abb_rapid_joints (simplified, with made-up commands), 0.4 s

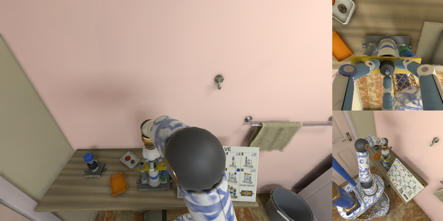R joints -54 19 -27 111 10 53 141, 414 211 182, 0 0 -100, -48 -88 0, 35, tips 0 -26 147, 22 13 147, -22 12 147. Torso joints 532. Base. Camera 29 150 776, 83 -1 -55, -2 -100 0
MoveAbsJ [-53.6,18.8,-26.7,110.8,10.3,52.6,140.6], v10, fine, tool0;
g_MoveTo 35.1;
Set_thumb [0.0,-25.7,147.2];
Set_index [22.1,12.6,146.7];
Set_middle [-22.4,12.4,146.8];
Set_torso [531.8];
Set_base [0.0,0.0,0.0];

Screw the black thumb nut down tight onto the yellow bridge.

MoveAbsJ [-45.2,17.5,-16.6,110.7,6.1,52.4,91.9], v150, fine, tool0;
g_MoveTo 35.3;
Set_index [21.6,12.5,146.6];
Set_middle [-22.5,12.4,146.8];
